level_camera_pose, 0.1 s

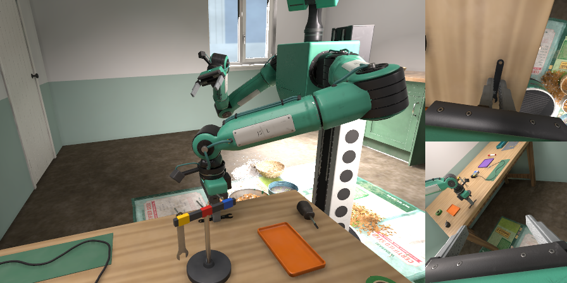R -38 158 1113, -31 50 -80, -83 27 49, 110. L -6 417 609, 4 100 2, -24 -1 97, 11. Camera 430, -1 33 95, 100 3 0
R491539528469550420417527549110 L499604402504600502476499597011

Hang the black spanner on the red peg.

R490540528 L498605402504600501476500597000
